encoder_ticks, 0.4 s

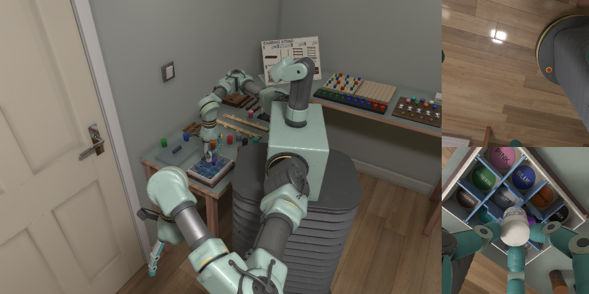R joints 85 55 -87 135 -130 111 -36, 357 -231 102, 0 -1 -100, -18 -98 1, 22, tips 0 -24 147, 19 12 147, -9 6 142. L joints 133 82 -105 126 -121 138 -75, 307 403 265, 0 0 -100, 35 -94 0, 142, tips 0 82 147, 71 -41 147, -71 -41 147. Torso joints 334. Base. Camera 107 863 966, 15 -79 -60, -99 -17 -2
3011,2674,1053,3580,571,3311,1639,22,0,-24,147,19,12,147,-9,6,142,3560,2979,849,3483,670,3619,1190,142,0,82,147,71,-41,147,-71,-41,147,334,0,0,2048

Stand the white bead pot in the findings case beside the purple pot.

3003,2635,1051,3575,561,3313,1665,7,0,-15,143,11,1,142,-8,6,142,3560,2980,849,3483,670,3619,1190,142,0,82,147,71,-41,147,-71,-41,147,334,0,0,2048
